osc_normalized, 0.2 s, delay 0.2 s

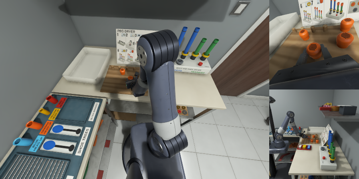R 516 187 51, 84 26 -47, 30 -96 0, 46. Base. Head 0 56. Camera 12 154 643, 56 0 -83, 0 -100 0

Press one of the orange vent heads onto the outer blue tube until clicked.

[0.165, 0.046, 0.223, 0.000, 0.000, 0.000, 0.35, 0.000, 0.000, 0.000, 0.000, 0.000]
